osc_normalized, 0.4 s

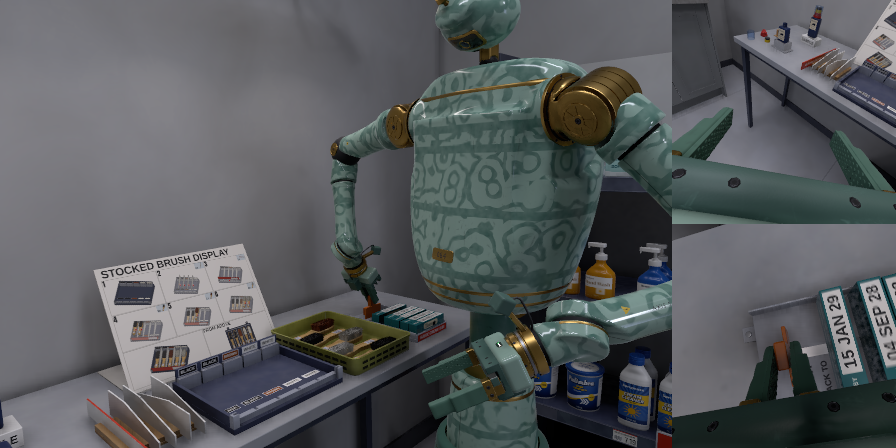R -26 -514 889, -51 -16 -85, -28 96 -1, 15. L 368 238 1004, 76 -50 -41, -58 -81 -8, 110. Base. Camera 817 759 1338, -49 -86 -14, -87 50 -3

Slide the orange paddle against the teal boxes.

[-0.052, 0.205, -0.002, 0.000, 0.000, 0.000, 0.73, 0.000, 0.000, 0.000, 0.000, 0.000, 0.000, -1.00, 0.000, 0.000, 0.000]
